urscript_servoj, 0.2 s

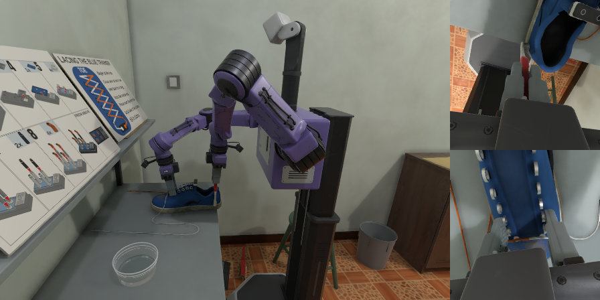R joints 88 18 81 80 -48 -105 -92, 498 -35 84, -18 -2 -98, -11 99 0, 47. L joints 139 15 56 130 -49 -54 117, 316 9 153, 8 -8 -99, 17 -98 9, 9. Torso joints 739. Base. Camera 321 885 567, -4 -95 -31, -100 4 2
servoj([1.5439, 0.3184, 1.4201, 1.3970, -0.8432, -1.8274, -1.6088]) # right
rq_move(126) # right
servoj([2.4231, 0.2542, 0.9786, 2.2716, -0.8495, -0.9404, 2.0381]) # left
rq_move(230) # left
set_torso([0.739])
set_base([0.000, 0.000, 0.0000])

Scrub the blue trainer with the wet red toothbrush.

servoj([1.5364, 0.3141, 1.4151, 1.3924, -0.8525, -1.8192, -1.6057]) # right
rq_move(154) # right
servoj([2.5415, 0.1277, 0.9810, 2.2919, -0.7694, -0.8403, 2.3934]) # left
rq_move(255) # left
set_base([0.000, 0.000, 0.0004])
